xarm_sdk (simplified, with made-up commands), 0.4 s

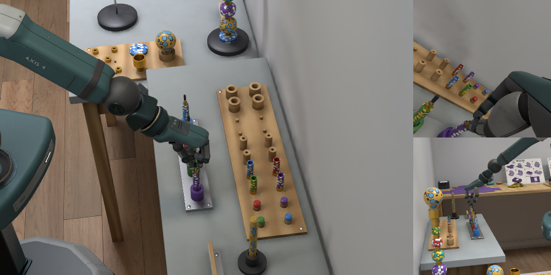R 532 77 115, 11 1 -99, 99 13 11, 0, tips 15 36 125, 16 54 126, 7 44 68. Base. Camera 835 -831 1210, -20 65 -73, 96 27 -2
arm.set_servo_cartesian([532.5, 76.8, 114.7, 173.8, 0.0, 97.4])
arm.set_gripper_position(0)
arm.move_thumb(15.2, 36.2, 124.6)
arm.move_index(16.3, 54.4, 126.2)
arm.move_middle(6.5, 43.6, 68.3)
base.move(0.0, 0.0, 0.0)

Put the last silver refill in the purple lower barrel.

arm.set_servo_cartesian([532.5, 76.8, 114.6, 173.8, -0.1, 97.5])
arm.set_gripper_position(46)
arm.move_thumb(14.8, 33.0, 124.5)
arm.move_index(15.4, 61.2, 125.9)
arm.move_middle(6.5, 43.6, 70.3)
base.move(0.1, 0.0, 0.0)
